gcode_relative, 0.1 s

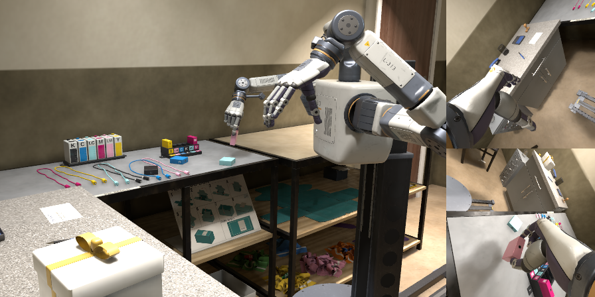R 342 -481 116, 14 -6 -99, 38 93 0, 32, tips 15 13 124, 15 77 125, 7 44 67, -10 40 60, -21 40 55. L 420 460 315, 0 0 -100, -100 0 0, 96, tips 15 12 123, 21 -106 124, 4 -106 125, -13 -107 122, -28 -104 102. Base. Camera 753 1340 458, -19 -96 -22, -98 19 0

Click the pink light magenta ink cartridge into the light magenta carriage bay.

T1 G91 G1 X16.1 Y-4.2 Z4.6 A0.3 B0.7 C-6.8 S17.8
T1 M100 (middle) 0.0 0.0 -1.1
